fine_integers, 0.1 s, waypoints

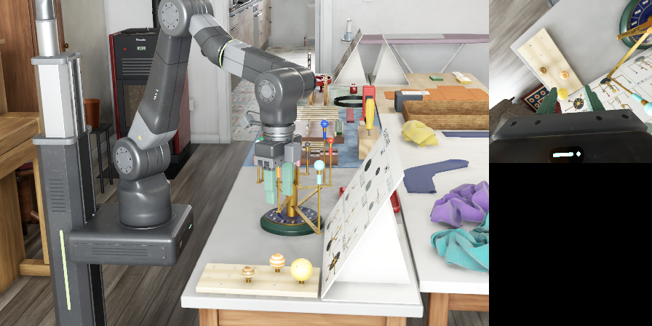R 461 -376 961, 0 1 -100, 50 87 1, 52. Camera 566 -1750 1435, -12 95 -28, 99 12 -2
46082,-37629,96143,-8127,-30342,-104,5154

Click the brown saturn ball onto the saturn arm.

41654,-43145,89821,-8150,-30280,-20,5154
